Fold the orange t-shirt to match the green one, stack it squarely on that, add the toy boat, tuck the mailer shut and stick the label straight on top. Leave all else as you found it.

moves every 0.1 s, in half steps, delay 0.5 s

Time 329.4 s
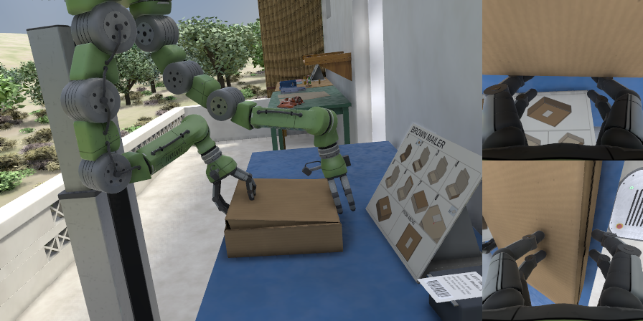C515 R488610543543590495411544509072t518465646i518553646m482553646r482463647e411561488 L563617540521598498511500599087t518552647i518448646m482448646r482552647e483540575

R498510501
R498508501
hold
hold
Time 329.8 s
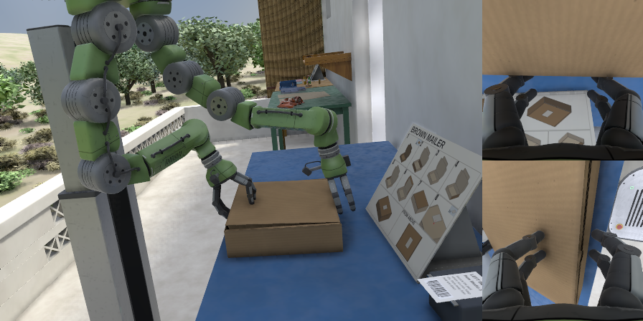C515 R487613543543590495410544509072t518465646i518553646m482553646r482462647e410561488 L563617540521598498511500599088t518552647i518448647m482448646r482552647e483540575

R500504500
Li500501500
Li500501499
R498506501
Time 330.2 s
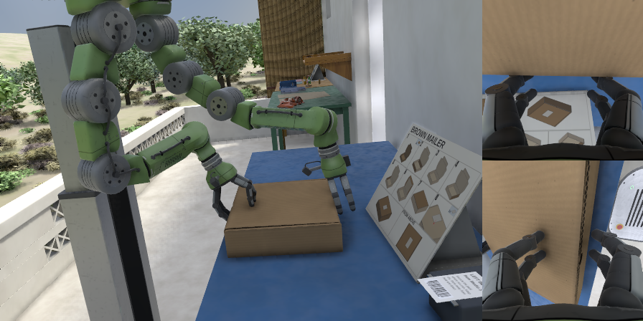C515 R487614543543590495411544509072t518465646i518553646m482553646r482463647e410561488 L563617540521598498511500599088t518552647i518448647m482448646r482552647e483540575

R498508501
R500508500
R500508500
Li500499500
hold
Li500499501
